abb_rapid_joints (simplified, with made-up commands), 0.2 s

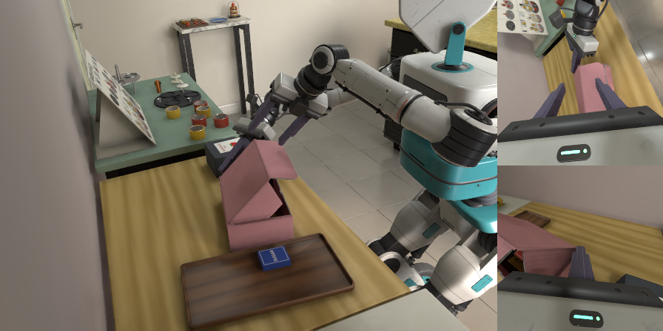R joints 62 29 -50 92 -134 57 27, 689 -70 94, 74 44 -52, 45 -89 -11, 0. L joints 110 30 -82 89 -85 70 -38, 578 24 229, 46 -45 -77, -85 5 -53, 76. Torso joints 210. Base. Camera 777 951 673, -13 -86 -49, -98 20 -8
T_ROB_R: MoveAbsJ [62.0,29.3,-50.3,91.8,-133.8,57.4,27.2], v10, fine, tool0;
T_ROB_R: g_MoveTo 0.0;
T_ROB_L: MoveAbsJ [109.7,30.5,-82.2,88.5,-84.6,69.8,-38.4], v10, fine, tool0;
T_ROB_L: g_MoveTo 76.3;
Set_torso [209.8];
Set_base [0.0,0.0,0.0];

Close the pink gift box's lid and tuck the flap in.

T_ROB_R: MoveAbsJ [62.0,29.1,-50.8,91.2,-133.3,57.8,26.7], v40, fine, tool0;
T_ROB_L: MoveAbsJ [109.7,30.5,-82.3,88.6,-84.7,69.7,-38.3], v10, fine, tool0;
Set_base [0.1,0.1,0.0];
